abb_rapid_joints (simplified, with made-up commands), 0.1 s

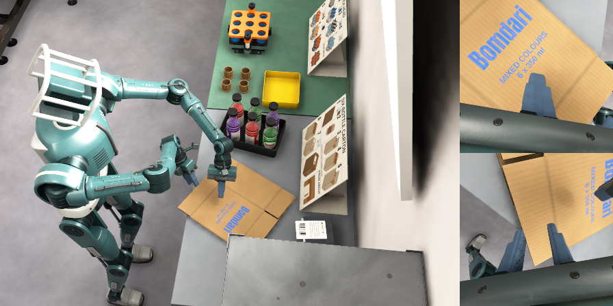R joints 89 -13 -120 85 -109 79 -134, 409 69 921, 38 -24 -89, 77 -45 45, 32. L joints 69 23 -88 70 100 -56 -54, 532 22 921, -1 -53 -85, -100 2 0, 0. Torso joints 497. Base. Camera 723 -1049 2703, -8 58 -81, 99 11 -2
T_ROB_R: MoveAbsJ [89.1,-13.3,-120.4,85.3,-108.9,78.8,-133.9], v10, fine, tool0;
T_ROB_R: g_MoveTo 31.7;
T_ROB_L: MoveAbsJ [69.1,23.5,-87.9,69.6,100.1,-56.1,-54.3], v10, fine, tool0;
T_ROB_L: g_MoveTo 0.0;
Set_torso [496.7];
Set_base [0.0,0.0,0.0];

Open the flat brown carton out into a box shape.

T_ROB_R: MoveAbsJ [81.6,-14.8,-119.2,77.8,-114.5,79.8,-137.1], v300, fine, tool0;
T_ROB_L: MoveAbsJ [65.5,21.8,-86.0,65.8,98.4,-55.7,-57.3], v200, fine, tool0;
T_ROB_L: g_MoveTo 0.3;
Set_torso [497.6];
Set_base [-0.1,-0.2,0.0];
